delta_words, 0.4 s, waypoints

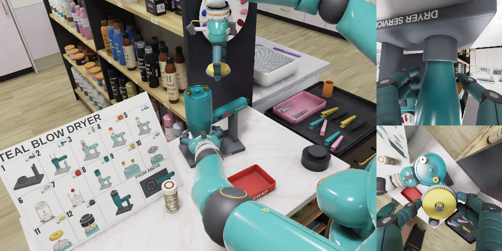R 52 430 828, -1 100 1, 13 -1 99, 65, tips 0 -42 146, 12 40 146, -12 40 146. L -10 650 814, -9 34 94, -100 -1 -9, 74, tips 0 46 145, 12 -45 146, -12 -46 147. Base. Camera 735, -5 60 80, 100 8 0

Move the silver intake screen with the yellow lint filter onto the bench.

R right 87 down 37 away 25 tipnear 1 cw 39 close 15t500510499i500493499m500493499 L right 0 open 1t500500500i500499500m500500500 B500500500
